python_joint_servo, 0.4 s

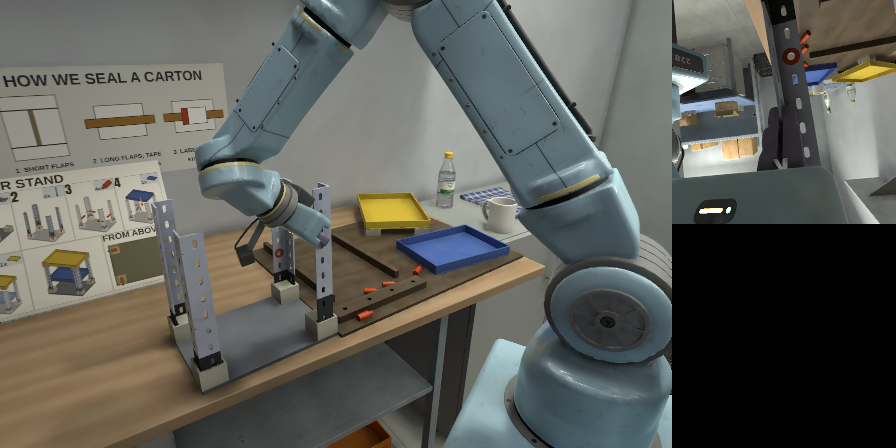R joints 0 31 17 112 -71 92 125, 463 -22 201, -27 -66 -70, 94 -35 -3, 2. Torso joints 579. Base. Camera 90 480 480, 52 -77 -38, -83 -56 -1
arm.servo_j([-0.001, 0.549, 0.304, 1.959, -1.240, 1.614, 2.188])
arm.gripper.move(0.002)
torso.move(0.579)
base.move(0.000, 0.000, 0.000)

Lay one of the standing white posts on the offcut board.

arm.servo_j([-0.012, 0.537, 0.302, 1.967, -1.246, 1.620, 2.193])
arm.gripper.move(0.000)
torso.move(0.580)
base.move(0.000, 0.000, 0.001)
